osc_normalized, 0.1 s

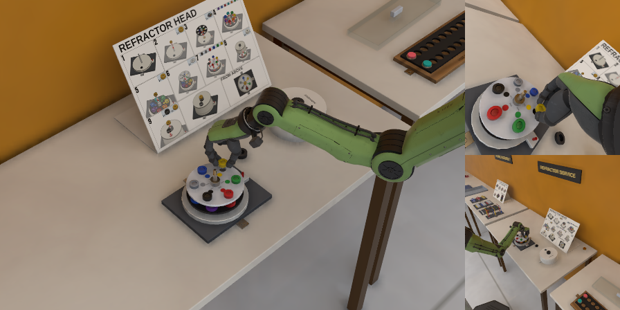R 660 -172 93, 1 0 -100, 100 -5 1, 15, tips 15 31 124, 23 61 125, 6 61 125, -10 43 56. Base. Camera 255 951 1286, 23 -68 -70, -94 -33 1

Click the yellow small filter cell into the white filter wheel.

[-0.004, 0.002, -0.014, 0.000, 0.000, 0.000, 1.00, 0.000, 0.000, 0.000, 0.000, 0.000, 0.000, 0.000, 0.000, 0.000, 0.000, 0.000, 0.000, 0.000, 0.000, 0.000]
